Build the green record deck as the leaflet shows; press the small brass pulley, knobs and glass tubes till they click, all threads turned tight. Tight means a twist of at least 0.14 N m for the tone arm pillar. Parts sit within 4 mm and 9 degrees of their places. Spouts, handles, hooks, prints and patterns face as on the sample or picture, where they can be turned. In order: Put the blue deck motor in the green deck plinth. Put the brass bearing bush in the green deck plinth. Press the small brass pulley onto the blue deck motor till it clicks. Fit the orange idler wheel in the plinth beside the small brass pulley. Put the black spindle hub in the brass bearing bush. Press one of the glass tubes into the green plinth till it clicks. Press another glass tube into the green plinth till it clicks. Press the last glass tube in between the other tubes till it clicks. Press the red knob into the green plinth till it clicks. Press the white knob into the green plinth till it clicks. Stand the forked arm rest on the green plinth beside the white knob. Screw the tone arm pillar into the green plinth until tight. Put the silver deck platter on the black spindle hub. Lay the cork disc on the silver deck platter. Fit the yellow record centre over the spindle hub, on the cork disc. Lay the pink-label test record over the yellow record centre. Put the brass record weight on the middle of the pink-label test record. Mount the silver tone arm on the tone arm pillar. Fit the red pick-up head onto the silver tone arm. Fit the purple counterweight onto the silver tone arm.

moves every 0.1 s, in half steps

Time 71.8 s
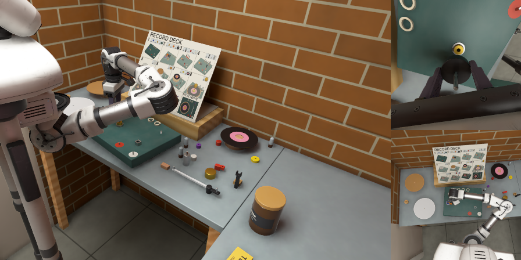C531 R427649523500600500482500402053e482596454

R530542473500510500500
R509534492
hold
hold
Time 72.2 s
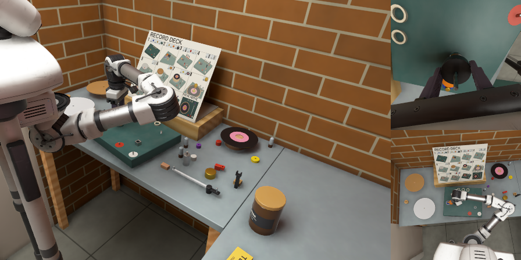C531 R429654521500600499480499402053e484600449

hold
R500502500
R500508500
R502512499499500498500
R502512499
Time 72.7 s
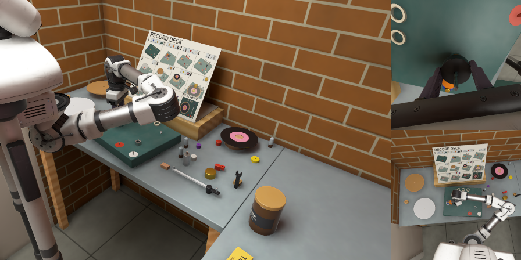C531 R429655521500600499480499402053e484600449

R500510500
R500510500
R500512500
R500512500
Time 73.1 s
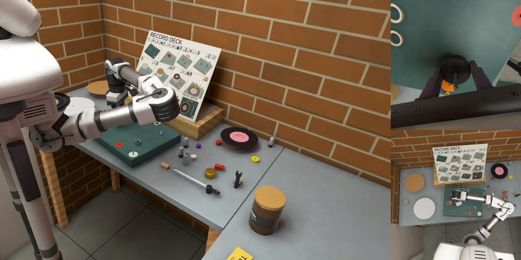C531 R429658521500600499480499402053e484601449

R500512500
R500512500
R500512500
R500510500
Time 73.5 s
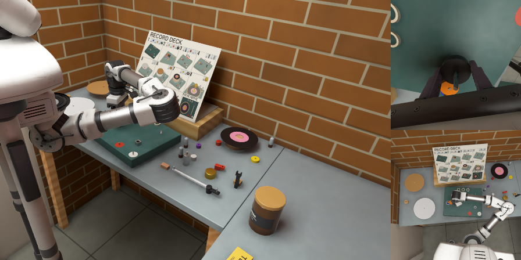C531 R429660521500600499480499402053e484602449

R500508500
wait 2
R500500500500500500510
R500500500500500500506
hold
